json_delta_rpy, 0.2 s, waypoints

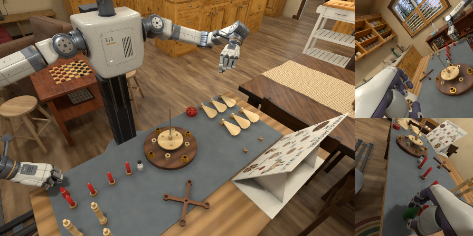R 432 -479 67, -12 7 -99, 49 87 0, 19, tips 15 31 125, 24 66 125, 6 64 125, -10 42 59, -22 40 54. L 517 295 290, 19 -36 -91, -43 81 -41, 18, tips 17 -24 107, 17 -70 108, 7 -44 74, -10 -40 66, -21 -39 59. Base. Camera 1019 -355 746, -57 46 -68, 61 79 2

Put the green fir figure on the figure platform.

{"right": {"position": {"x": 7.5, "y": 35.2, "z": 17.9}, "rotation": {"roll": 0.2, "pitch": 0.1, "yaw": 3.9}, "grip": 0.04, "thumb": {"thumb_x": 0.3, "thumb_y": 5.9, "thumb_z": -1.8}, "index": {"index_x": 0.0, "index_y": -3.4, "index_z": -0.7}, "middle": {"middle_x": 0.0, "middle_y": -2.1, "middle_z": -0.7}, "ring": {"ring_x": 0.0, "ring_y": 0.1, "ring_z": -0.3}, "little": {"little_x": 0.3, "little_y": 0.1, "little_z": 0.6}}, "left": {"position": {"x": 0.2, "y": 0.3, "z": -0.2}, "thumb": {"thumb_x": 0.0, "thumb_y": 0.0, "thumb_z": 0.1}, "index": {"index_x": -0.9, "index_y": -0.3, "index_z": -0.6}, "middle": {"middle_x": 0.0, "middle_y": 0.2, "middle_z": -0.8}, "ring": {"ring_x": -0.1, "ring_y": 0.0, "ring_z": -0.3}, "little": {"little_x": 0.3, "little_y": 0.0, "little_z": 0.0}}}
